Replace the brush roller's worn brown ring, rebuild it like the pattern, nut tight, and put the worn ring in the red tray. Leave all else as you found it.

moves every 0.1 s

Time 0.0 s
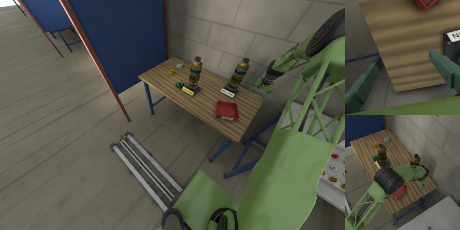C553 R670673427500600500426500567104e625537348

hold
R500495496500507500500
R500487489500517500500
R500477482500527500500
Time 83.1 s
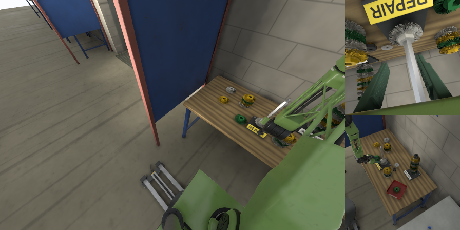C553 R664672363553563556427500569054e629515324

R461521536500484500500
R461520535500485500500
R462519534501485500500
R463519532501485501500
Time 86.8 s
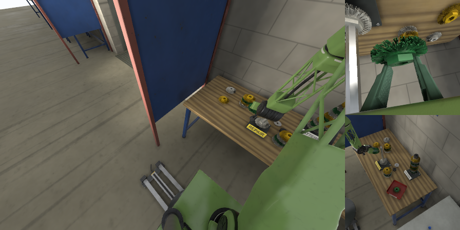C553 R649656387541563566415500552041e609503321

R509450492500506500500
R509450492500506500500
R510450491500506500500
R511451491500506500500
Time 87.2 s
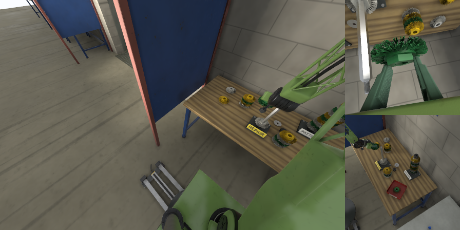C553 R653634383546563562420499560041e599488303

R515452491500506500500
R522457490500507500500
R533469490500507499500
R540482490500507499500
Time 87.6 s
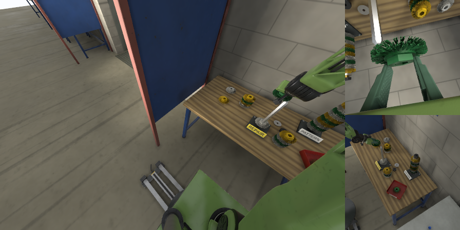C553 R662616379552563558426500567041e595480288

R538492492500505500500
R527497494500503500500
R514500497
hold
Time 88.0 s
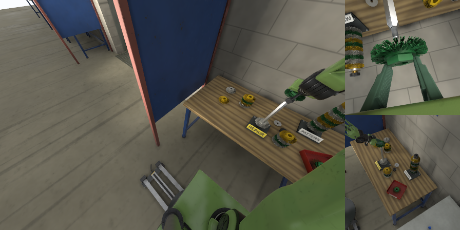C553 R674614376555563555430500571041e599481286

hold
R500500500500501500500
hold
hold
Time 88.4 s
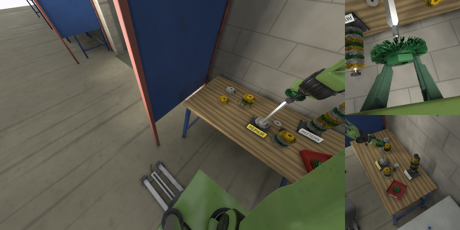C553 R674614376555563554430500572041e599481286

R500510500
R499520500
R500525501
R500524500
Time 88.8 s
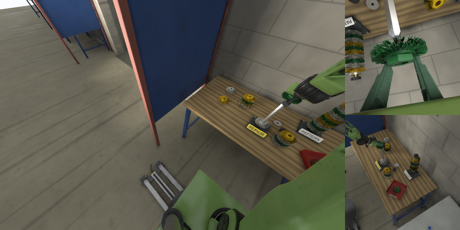C553 R674621376555563554430500572041e602484291

R500524499
R500525500
R499525500
R499529500
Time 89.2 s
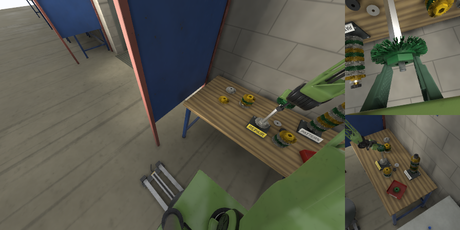C553 R674631376556563554430500572041e608489299

R499536499
R499544499
R499552499
R499554499
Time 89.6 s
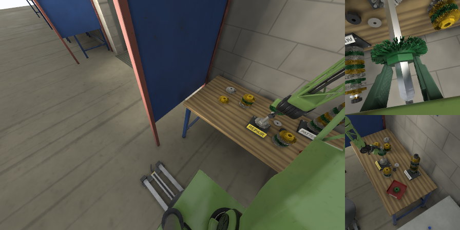C553 R674650376556563555430500572041e617501312

R499556499
R499555499
R499549499
R499541499
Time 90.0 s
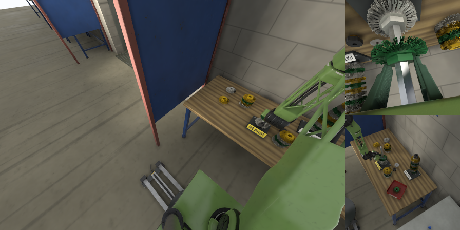C553 R674673376556563554430500572041e629519327

R499528499
R499519499
R499508499
R499503499499500500513
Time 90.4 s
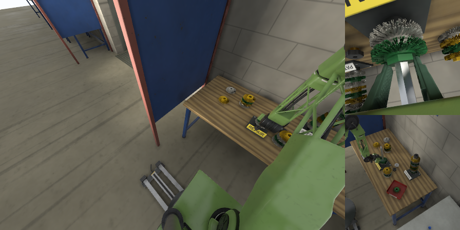C553 R674682376556563555430500572041e633527333

hold
hold
hold
hold
hold
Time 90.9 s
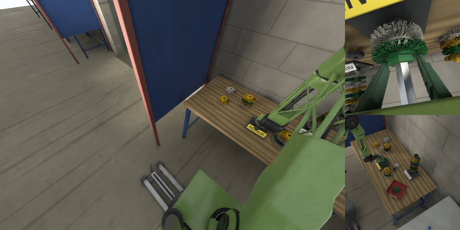C553 R674682376556563554430500572054e633527334

R494490496
R485481491
R472475492
R463479499
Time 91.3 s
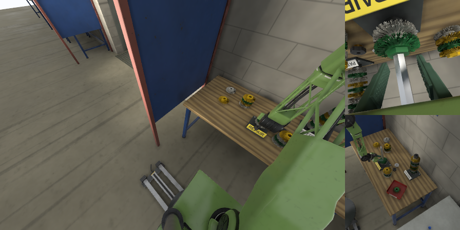C553 R667676373556563554430500572054e627520331

R463484516
R470490532
R481496544
R489498548500500500540
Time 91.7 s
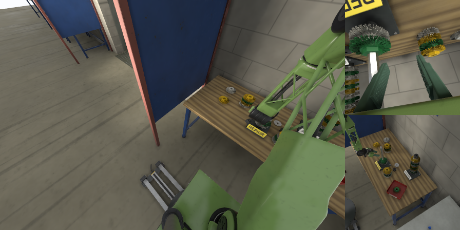C553 R655670385556563554430500572054e612516336

R498498550500500500540
R503497551500500500540
R508495550501500500537
R511495549
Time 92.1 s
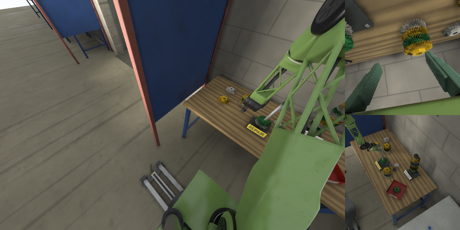C553 R656669407556563554431500572096e606519341

R514494547
R515494544
R513495536
R510495525
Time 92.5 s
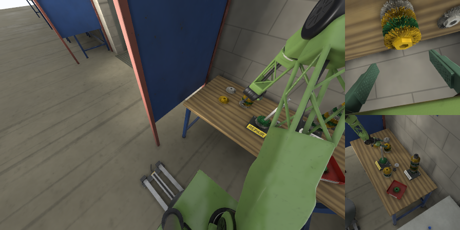C553 R661667426556563554430500572104e606523345

R506497513
hold
hold
R500499499
hold
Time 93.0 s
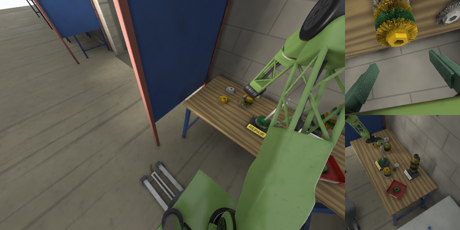C553 R663666429556563554430500572104e606524346

hold
R499512499
R498525498
R497537497
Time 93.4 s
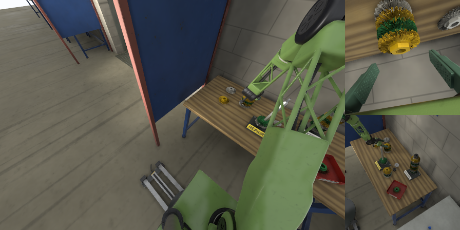C553 R662673428556563554430500572104e607527348

R496542496
R496547496
R498547498
R504539503
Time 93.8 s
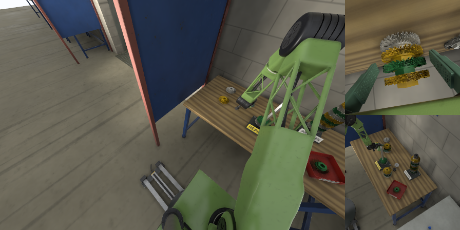C553 R661693427556563554430500572104e611542358

R510530509
R513520512
R512511512
R507505507
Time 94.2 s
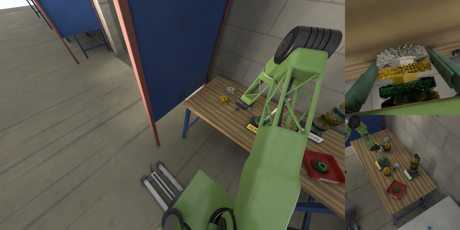C553 R667700432556563554430500572104e615551363

hold
hold
R500499500500500500484
hold
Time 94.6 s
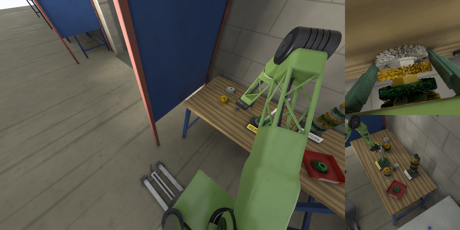C553 R667701432556563554430500572097e616552363

hold
hold
hold
hold
R499485499
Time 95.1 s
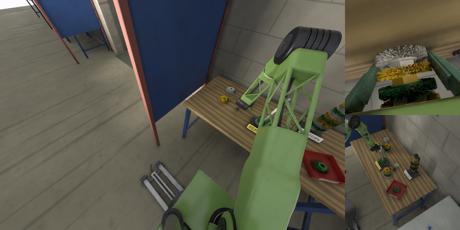C553 R667701432556563554430500572095e616552363

R499469497
R499455490
R498451483
R498447479
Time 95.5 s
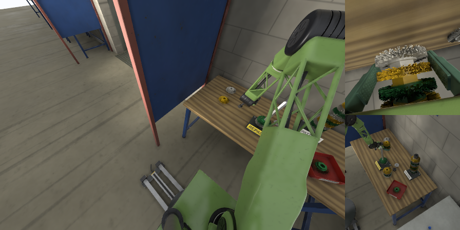C553 R666684428556563554430500572095e613537354

R497448477
R498450476
R498449476
R498449476
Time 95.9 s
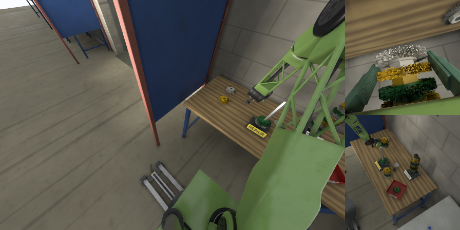C553 R665662418556563554430500572095e608517339

R497449476
R497449476
R498450475
R500452473
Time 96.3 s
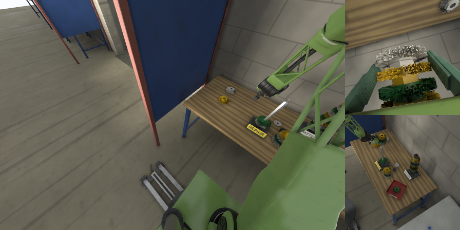C553 R664640407556563554430500572095e602500321

R502454469
R506458464
R509463460
R513472456
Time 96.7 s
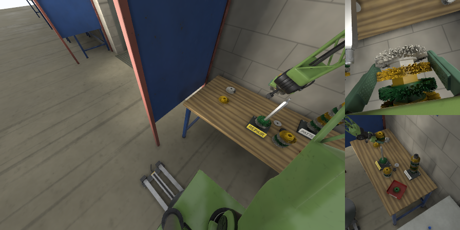C553 R666621392556563554430500572095e597487300

R515480454
R515489462
R512495472
R507500485
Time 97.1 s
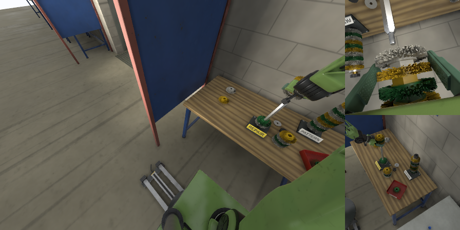C553 R672616375556563554430500572095e598481287

hold
hold
hold
hold
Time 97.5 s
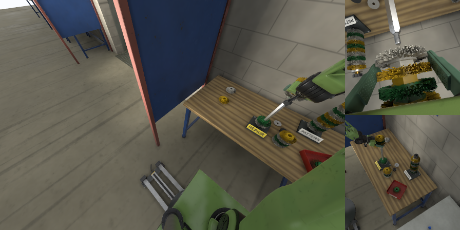C553 R672616374556563554430500572095e598481287

hold
R501509500
R501518500
R500523500
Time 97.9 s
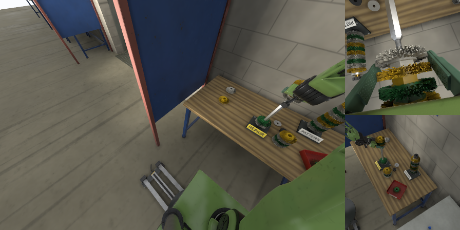C553 R672621374556563554430500572095e600483289

R499522499
R499523500
R501524501
R500523500
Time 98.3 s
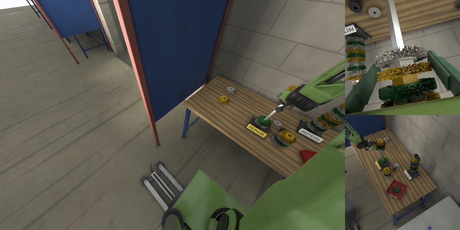C553 R672631374556563554430500572095e606488297

R500522499
R499523500
R500523500
R500523500
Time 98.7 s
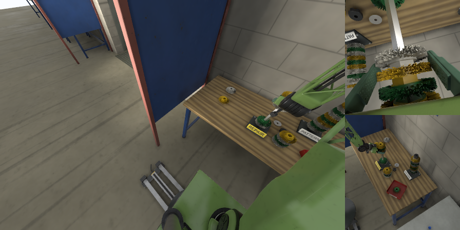C553 R672642374556563554430500572095e611493304

R500522499
R499522499
R499523500
R500524500
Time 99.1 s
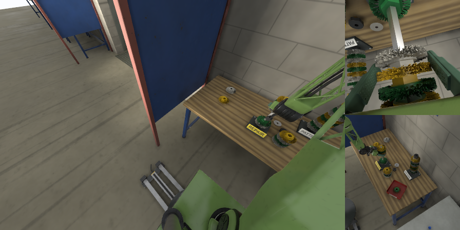C553 R672652374556563554430500572095e617500312

R500526500
R500534500
R499542500
R500542500
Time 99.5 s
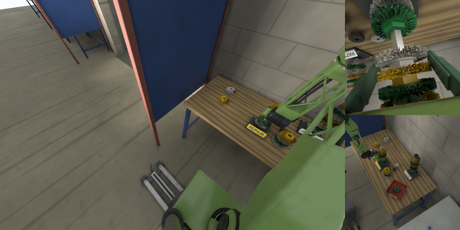C553 R672667374556563554431500572095e624512322

R500535499
R499525499
R499517500
R499508499
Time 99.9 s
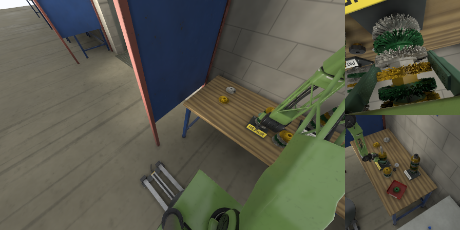C553 R672678374556563554430500572096e630522331

R500502500500499500510
R500500500
hold
hold
hold
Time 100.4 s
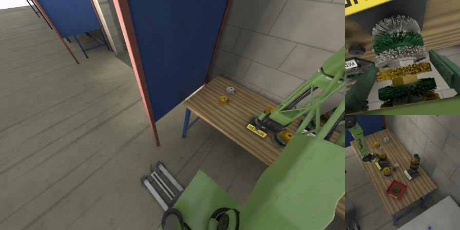C553 R672678374556563555430500571104e631523331

hold
R492494492
R483489484
R475487475
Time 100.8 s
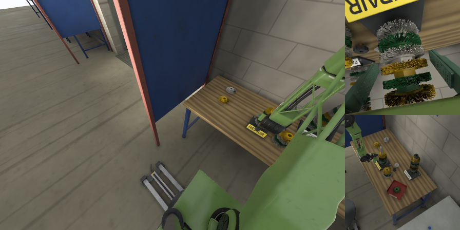C553 R668675369556563555430500571104e629520330

R474490470
R488492463
R507492459
R523494459
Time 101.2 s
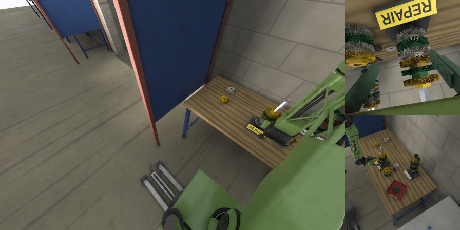C553 R665671353556563555430500571104e631516323

R529493462
R533493465
R535492468
R539492475
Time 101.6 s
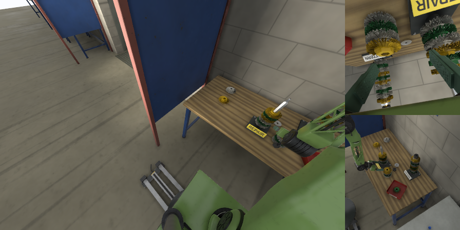C553 R680668338556563555430500571104e644513306

R540494483
R532496496
R522498505
R511499506
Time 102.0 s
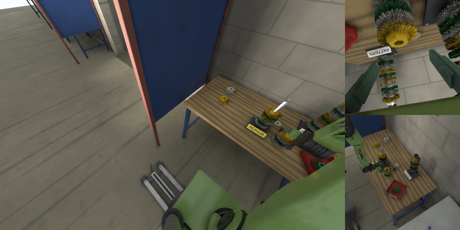C553 R692666337555563555430500571104e650511297

hold
hold
R500500501
hold
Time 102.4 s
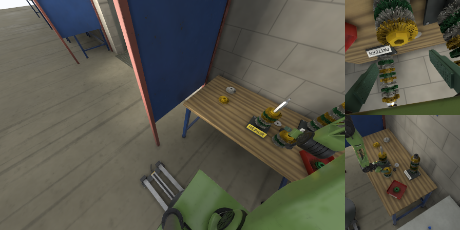C553 R692666337556563555430500571104e650511297

hold
R499512499
R497525498
R497537497
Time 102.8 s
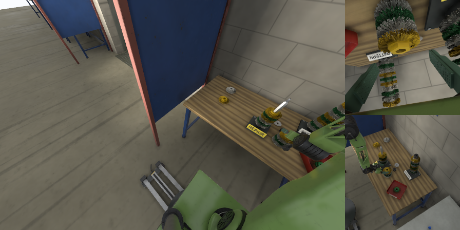C553 R692673337555563555430500571104e653516300

R496542496
R497547496
R498546498
R503539503
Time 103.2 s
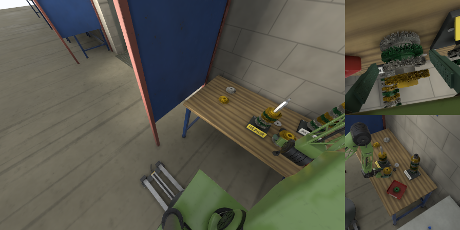C553 R691693336556563555430500571104e667536309

R509531509
R512520512
R512511512
R507504508
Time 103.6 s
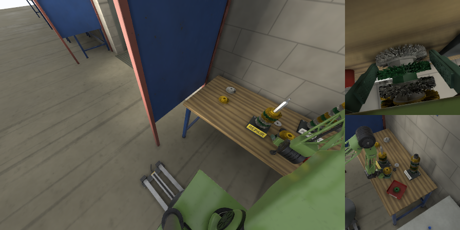C553 R696700340556563555430500571104e672546314

hold
R500500500
R501500499500500500484
hold
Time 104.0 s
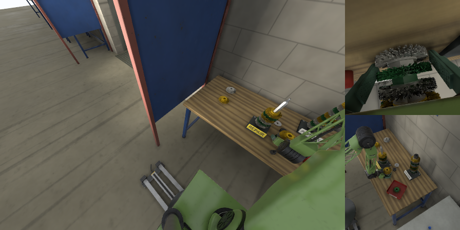C553 R696701340556563555430500571097e672546314

hold
hold
hold
hold
R499486501
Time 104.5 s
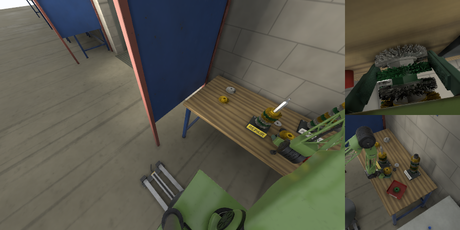C553 R696701340556563555430500571095e672546314

R498472502
R496458504
R495452507
R493447509
